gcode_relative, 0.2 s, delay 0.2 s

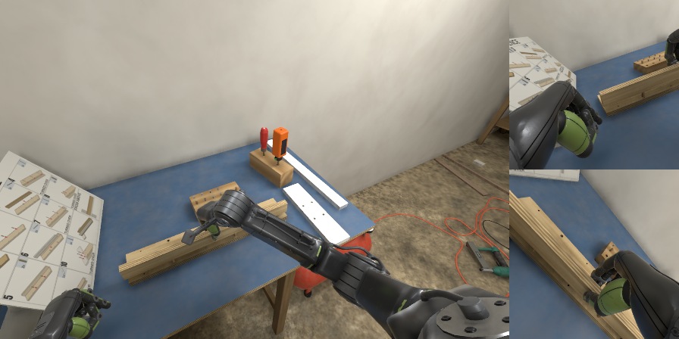R 529 -123 872, 3 -5 -100, 97 24 2, 10, tips 18 35 123, 21 62 125, 5 59 125, -13 56 122, -27 57 110. L 443 153 890, 29 -44 -85, -94 1 -33, 0, tips 21 -44 80, 18 -45 124, 6 -44 75, -10 -40 66, -22 -38 59. Base. Camera 99 -39 1448, 69 -36 -63, -45 -89 0

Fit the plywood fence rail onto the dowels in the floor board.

T1 G91 G1 X-0.1 Y-2.0 Z-3.8 A-0.4 B0.2 C-0.5 S0.0
T1 M100 (middle) 0.2 -0.7 -1.4
